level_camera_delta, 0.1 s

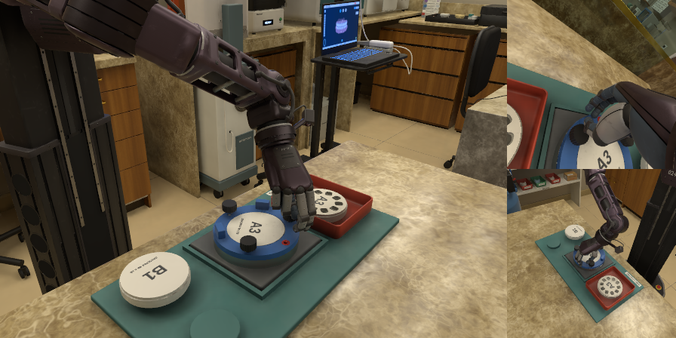R 65 360 543, 0 100 0, 36 0 -93, 11, tips 14 39 98, 20 65 106, 6 62 105, -8 33 54, -18 33 49. Base. Camera 427, 0 45 89, 100 0 0

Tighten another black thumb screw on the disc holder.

R497504509501499501547t499451504i500498500m500500500r500500501l500500500 B500500500
